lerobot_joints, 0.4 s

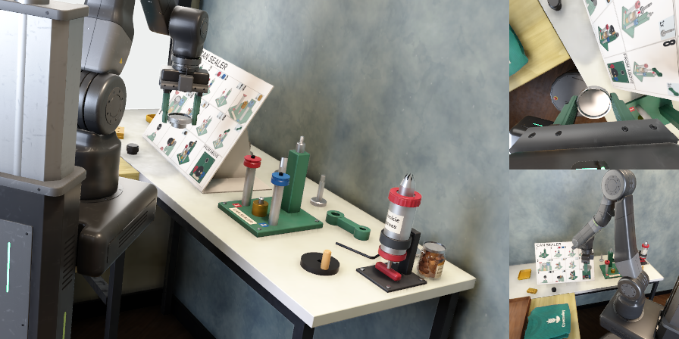R joints 4 23 112 0 44 152, 399 -90 174, 1 0 -100, 40 -92 0, 59. Torso joints 494. Base. Camera -1194 -546 642, 93 15 -33, 21 -97 14
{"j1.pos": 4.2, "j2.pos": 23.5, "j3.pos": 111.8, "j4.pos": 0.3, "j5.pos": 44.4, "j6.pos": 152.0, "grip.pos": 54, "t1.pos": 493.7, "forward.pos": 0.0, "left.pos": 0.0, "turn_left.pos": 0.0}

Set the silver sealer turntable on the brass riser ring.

{"j1.pos": 18.9, "j2.pos": 21.5, "j3.pos": 118.2, "j4.pos": -0.2, "j5.pos": 39.9, "j6.pos": 140.8, "grip.pos": 45, "t1.pos": 493.7, "forward.pos": -0.1, "left.pos": -0.1, "turn_left.pos": 0.0}
